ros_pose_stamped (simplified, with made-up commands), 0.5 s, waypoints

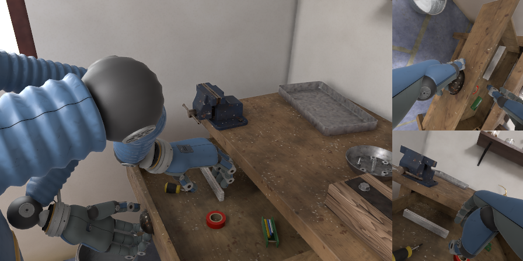R 660 293 123, 30 21 -93, 93 15 33, 57, tips 27 34 198, 37 117 200, 7 116 200, -22 118 194. L 473 197 81, 96 -27 10, -19 -35 92, 0, tips 106 -152 127, 41 -129 167, 8 -136 177, -24 -126 169. Camera 447 -559 798, 19 85 -50, 98 -22 -1
right_pose: {position: {x: 0.6599, y: 0.2935, z: 0.1229}, orientation: {x: 0.625, y: 0.758, z: 0.180, w: 0.049}}
right_gripper: {position: 0.0569}
right_thumb: {thumb_x: 0.0266, thumb_y: 0.0337, thumb_z: 0.1975}
right_index: {index_x: 0.0367, index_y: 0.1167, index_z: 0.1998}
right_middle: {middle_x: 0.0073, middle_y: 0.1164, middle_z: 0.1997}
right_ring: {ring_x: -0.0218, ring_y: 0.1176, ring_z: 0.1937}
left_pose: {position: {x: 0.4728, y: 0.1972, z: 0.0812}, orientation: {x: 0.604, y: 0.291, z: 0.556, w: 0.491}}
left_gripper: {position: 0.0000}
left_thumb: {thumb_x: 0.1062, thumb_y: -0.1521, thumb_z: 0.1269}
left_index: {index_x: 0.0408, index_y: -0.1291, index_z: 0.1674}
left_middle: {middle_x: 0.0083, middle_y: -0.1355, middle_z: 0.1770}
left_ring: {ring_x: -0.0239, ring_y: -0.1260, ring_z: 0.1685}

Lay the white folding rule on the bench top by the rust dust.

right_pose: {position: {x: 0.6841, y: 0.3326, z: 0.0975}, orientation: {x: 0.626, y: 0.747, z: 0.219, w: 0.051}}
right_gripper: {position: 0.0573}
right_thumb: {thumb_x: 0.0268, thumb_y: 0.0333, thumb_z: 0.1976}
right_index: {index_x: 0.0367, index_y: 0.1164, index_z: 0.1991}
right_middle: {middle_x: 0.0072, middle_y: 0.1160, middle_z: 0.1991}
right_ring: {ring_x: -0.0218, ring_y: 0.1174, ring_z: 0.1937}
left_pose: {position: {x: 0.4686, y: 0.1953, z: 0.0800}, orientation: {x: 0.605, y: 0.302, z: 0.552, w: 0.488}}
left_thumb: {thumb_x: 0.1062, thumb_y: -0.1523, thumb_z: 0.1275}
left_index: {index_x: 0.0395, index_y: -0.1256, index_z: 0.1655}
left_middle: {middle_x: 0.0083, middle_y: -0.1351, middle_z: 0.1769}
left_ring: {ring_x: -0.0239, ring_y: -0.1259, ring_z: 0.1685}
